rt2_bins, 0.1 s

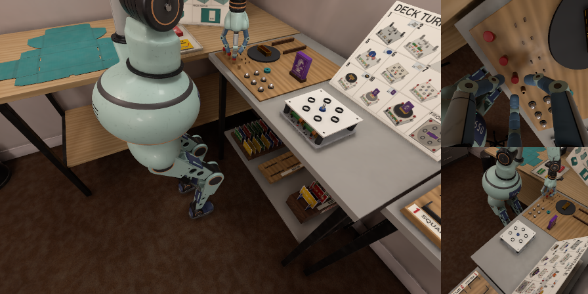R 285 111 862, 0 0 -100, 52 -85 0, 39, tips 0 -28 146, 24 14 146, -24 14 146. Base. Camera -155 -623 1278, 30 57 -77, 89 -45 2

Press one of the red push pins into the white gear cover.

0 128 129 123 128 128 128 199 128 128 128 128 128 128 128 128 128 128 128 128
